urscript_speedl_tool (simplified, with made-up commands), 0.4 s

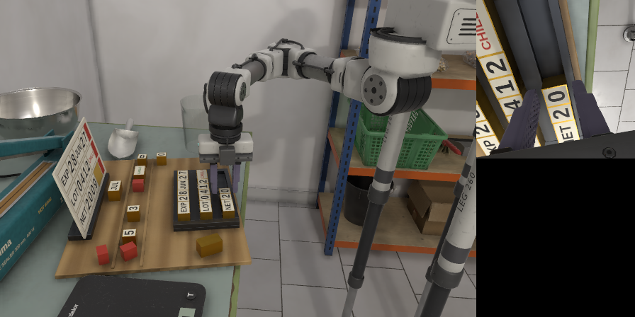R -14 466 734, 0 100 -2, 99 0 13, 35. Base. Camera 521, 2 47 88, 100 -3 0

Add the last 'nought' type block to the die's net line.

speedl(in_tool([0.130, -0.097, -0.033, 0.00, 0.00, 0.00]), a=5)
rq_move(170)
set_base([0.000, 0.000, 0.000])
